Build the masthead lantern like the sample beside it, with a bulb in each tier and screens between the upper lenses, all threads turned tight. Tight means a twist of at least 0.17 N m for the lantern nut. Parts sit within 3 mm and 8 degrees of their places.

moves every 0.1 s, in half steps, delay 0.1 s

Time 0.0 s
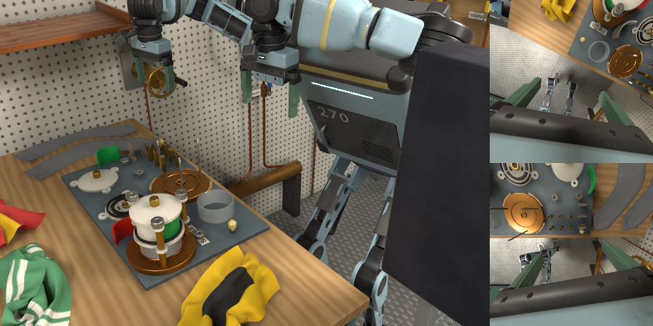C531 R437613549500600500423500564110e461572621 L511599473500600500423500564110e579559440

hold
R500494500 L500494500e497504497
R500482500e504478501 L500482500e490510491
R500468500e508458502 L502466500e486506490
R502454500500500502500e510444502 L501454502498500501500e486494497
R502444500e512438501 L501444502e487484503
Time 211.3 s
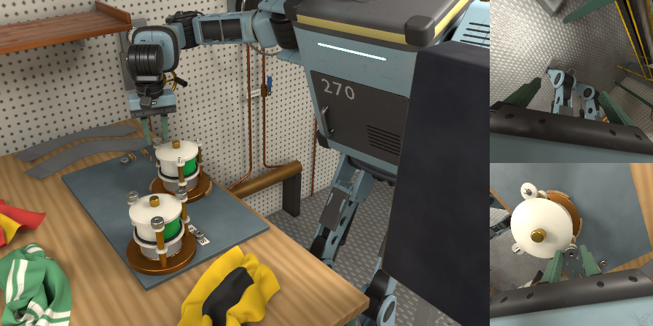C531 R441636512500600499408499460034e453586588 L594698452475596515412471537110e665637495

R500500500500386500500
R500500500500386500500e498492498
R500500500500388500500
R500500500500402502500
R500500500500426502466
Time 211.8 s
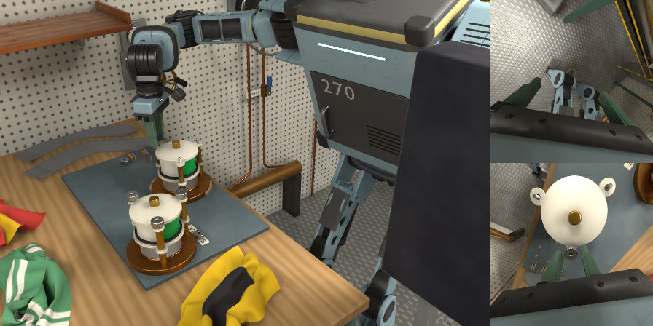C531 R441636512500600499489499401034e453585588 L594698452475596515412471537110e665637495

R500500500500484500500
R500500500500544500500
R500500500500584500500
R500500500500604500500
R500500500500612500500
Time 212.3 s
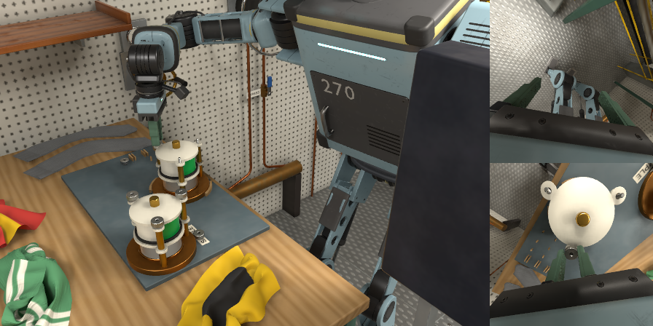C531 R441637512499600500487500401023e453586588 L594698452475596515412471537110e665637495

R500500500500614500500e500496500
R500500500500614500500
R500500500500614500500
R500500500498614500500
R500500500498612500500
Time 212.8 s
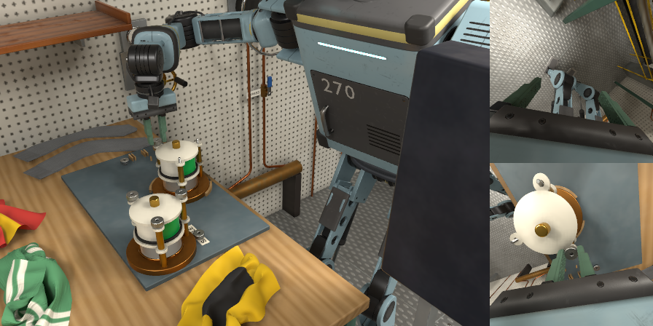C531 R441637512500600500408500461023e453586588 L594698452475596515412471537110e665637495

R500500500500614500500
R500500500500614500500e498496498
R500500500500612500500
R500500500500612500500
R500500500500614500500
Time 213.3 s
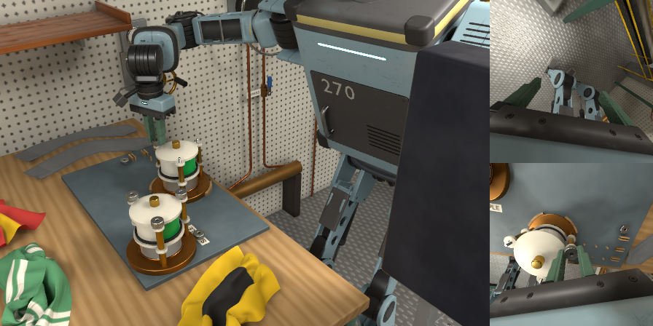C531 R440637512500600500420500560023e453586588 L594698453475596515412471537110e665637495

R500500500500614500500
R500500500500614500500
R500500500500612500500
R500500500500600500500e500496500
R500500500500580500500
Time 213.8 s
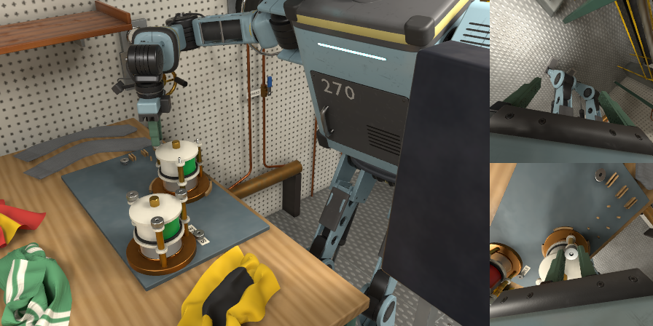C531 R440637512500600500510500600025e453588588 L594698452475596515412471537110e665637495

R500500500500546500500
hold
hold
hold
R500500498500516500500
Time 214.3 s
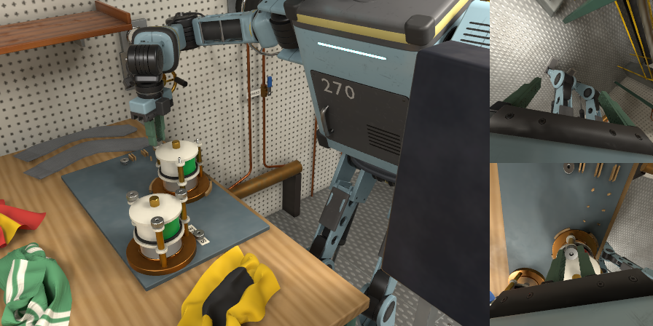C531 R440637512500600500545500589024e453587588 L594698452475596515412471537110e665637495

R500500500500530500500
R500500500500536502500
R500500500500538502500
R500500500500536500500
R500500500500536500500
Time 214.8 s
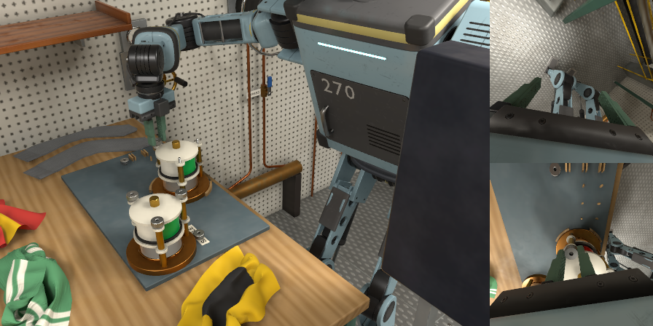C531 R441637512499600500565501576024e453587588 L594698452475596515412471537110e665637495

R500500500500536500500
R500500500500536500500
R500500500500498500500
hold
hold
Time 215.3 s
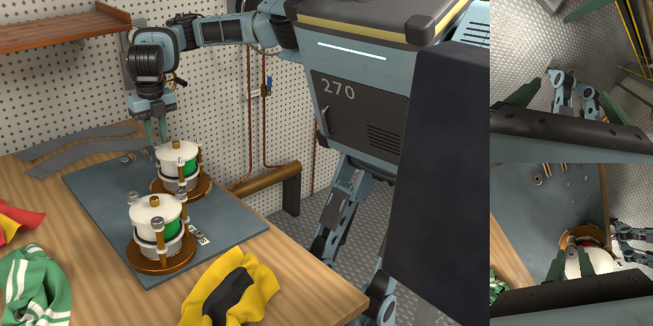C531 R441637512499600500580500559024e453588588 L594698452475596515412471537110e665637495

R500500500500498500500
hold
R500500500500498500511
hold
hold
hold
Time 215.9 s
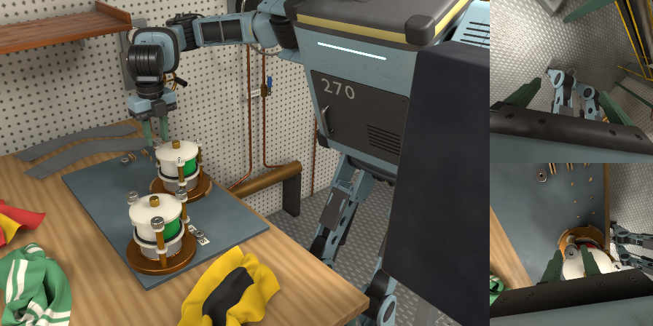C531 R441637512499600500578501563034e453588588 L594698452475596515412471537110e665637495

hold
R500488500
R503474496500498500500
R514466476504482503500
R530464450507464507500
R541474425509448509500
